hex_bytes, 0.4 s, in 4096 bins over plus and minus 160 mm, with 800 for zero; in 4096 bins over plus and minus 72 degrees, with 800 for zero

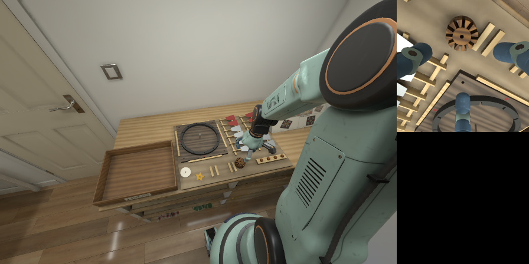R 241 579 353, 0 100 -1, -97 -1 -25, 70, tips 0 -43 146, 37 21 147, -37 21 147. Base. Head -12 50. Camera 1561, 0 77 64, 100 0 0

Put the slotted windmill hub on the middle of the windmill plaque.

7FC7FEB887F980889E820800800800800800800800800800800800800800800
